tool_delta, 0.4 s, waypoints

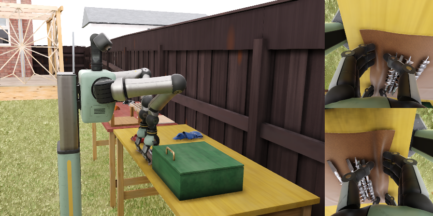R -57 616 1718, -2 100 -1, -95 -2 -31, 19, tips 0 -20 144, 23 18 146, 0 16 146, -23 18 146. L -113 616 1880, -3 100 0, 95 3 31, 17, tips 0 19 144, 23 -17 146, 0 -16 146, -23 -17 146. Base. Camera 634, 0 18 98, 100 -1 0

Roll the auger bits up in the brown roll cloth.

R501498502499500500488t500506500i500494500m500492500r500494500 L500502503501500500489t500495501i500506500m500508500r500506500 B500500500
